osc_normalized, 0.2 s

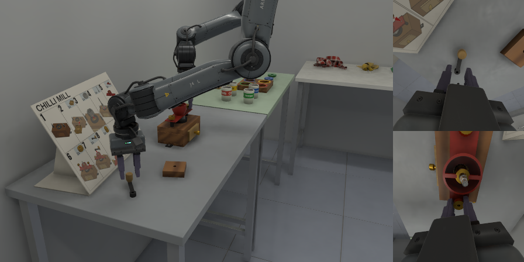R 419 -54 116, 1 0 -100, 96 29 1, 24. L 364 436 62, 0 0 -100, -74 -68 0, 34. Base. Camera -202 1199 581, 38 -84 -38, -91 -42 0

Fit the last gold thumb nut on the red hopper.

[0.000, 0.000, 0.000, 0.006, 0.003, -0.166, 1.00, 0.000, 0.000, 0.000, 0.000, 0.000, 0.000, 0.29, 0.000, 0.000, 0.000]
